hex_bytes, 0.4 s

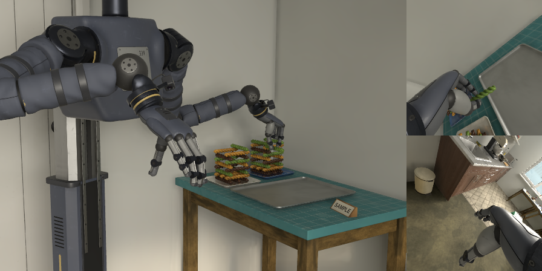R -50 257 1095, 0 100 0, 82 0 -57, 96, tips 15 -12 123, 21 106 124, 4 106 125, -13 107 122, -28 104 102. L 267 388 2116, 1 100 1, -85 1 -52, 2, tips 15 -34 124, 16 -58 126, 6 -44 66, -10 -41 58, -21 -40 53. Base. Camera 541, 0 16 99, 100 0 0

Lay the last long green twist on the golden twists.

8008008008008008000008008008008008008008008008008008008008008008004A0B986617EE8027E0FFF8008008008008008008017F27E67F47F57F87FE7FC7F2800800800
